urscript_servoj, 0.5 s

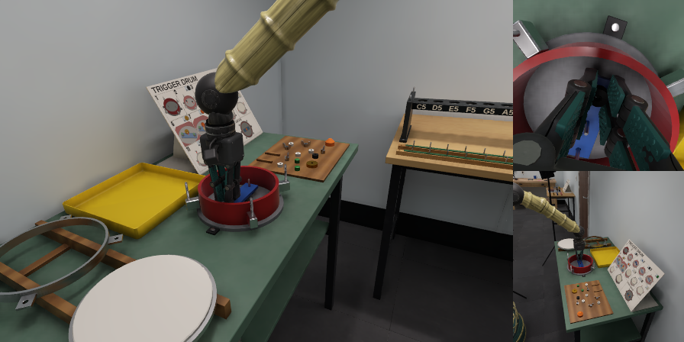R joints 133 -7 11 84 -4 -49 -72, 844 -48 54, 1 1 -100, 100 -5 0, 14. Torso joints 527. Base. Camera 490 482 417, 41 -80 -44, -90 -43 -6
servoj([2.3232, -0.1273, 0.1903, 1.4644, -0.0649, -0.8472, -1.2534])
rq_move(223)
set_torso([0.527])
set_base([0.000, 0.000, 0.0000])

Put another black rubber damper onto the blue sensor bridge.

servoj([2.3074, -0.1280, 0.1888, 1.4657, -0.0675, -0.8307, -1.2522])
rq_move(196)
